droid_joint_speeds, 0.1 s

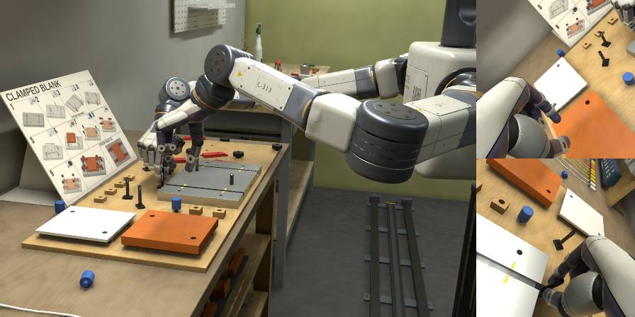R joints 74 16 -62 45 95 -70 -54, 707 -74 54, 1 6 -100, 29 96 6, 0, tips 15 38 124, 16 56 125, 6 45 64, -10 41 58, -22 41 52. L joints 88 50 -76 98 73 -69 29, 623 207 176, 1 0 -100, -94 34 -1, 9, tips 15 -30 125, 15 -64 125, 6 -43 74, -10 -40 66, -21 -39 60. Torso joints 666. Base. Camera 493 1222 494, 2 -96 -29, -100 -3 3

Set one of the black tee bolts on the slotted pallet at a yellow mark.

[0.00, 0.02, 0.00, 0.04, 0.00, -0.01, 0.03, 1.00, 0.000, 0.000, 0.000, 0.000, 0.000, 0.000, 0.000, 0.000, 0.000, 0.000, 0.000, 0.000, 0.000, 0.000, 0.000, 0.00, 0.00, 0.00, 0.00, 0.00, 0.00, 0.00, 0.90, 0.000, 0.000, 0.000, 0.000, 0.000, 0.000, 0.000, 0.000, 0.000, 0.000, 0.000, 0.000, 0.000, 0.000, 0.000, 0.000, 0.000, 0.000, 0.00]
